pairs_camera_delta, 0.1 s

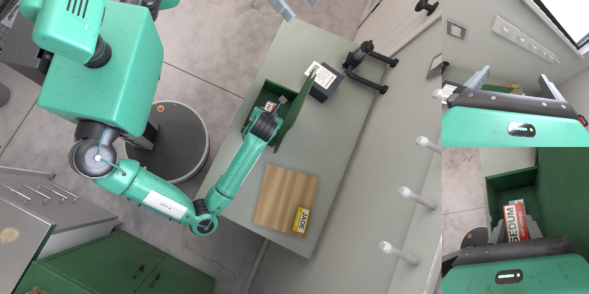R 186 -134 977, 24 -35 90, 90 43 -8, 47. L 191 -333 594, 65 75 5, -64 58 -51, 110. Base. Camera 1046, 0 -19 -98

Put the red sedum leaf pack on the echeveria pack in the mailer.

R: position x=+13 y=-16 z=+11 rotation rx=+0.2 ry=+0.3 rz=+0.1 grip=-3 | L: position x=+0 y=+0 z=+0 rotation rx=+0.0 ry=+0.1 rz=+0.0 | base forward=+0 left=+0 turn_left=+0.0
